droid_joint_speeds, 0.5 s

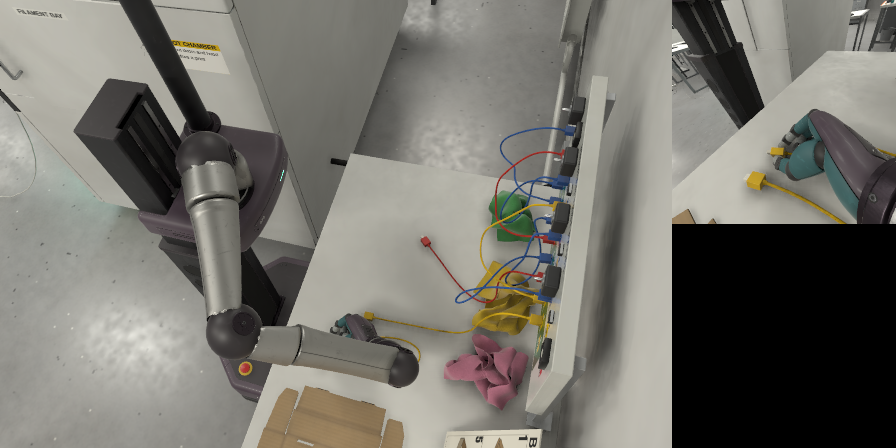R joints 60 100 55 72 -54 98 -87, 320 -172 16, -67 -22 -70, -31 95 0, 3, tips 15 33 124, 16 58 126, 7 43 74, -10 40 66, -21 39 59. Torso joints 807. Base. Camera 635 -531 1276, -27 45 -85, 94 30 -14

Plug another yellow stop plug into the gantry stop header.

[0.00, 0.00, 0.00, 0.00, 0.00, 0.00, 0.00, 1.00, 0.004, 0.038, -0.015, 0.007, -0.033, -0.016, 0.002, 0.000, -0.006, 0.000, 0.000, -0.006, 0.002, 0.000, -0.006, 0.000, 0.000, 0.000, 0.000]
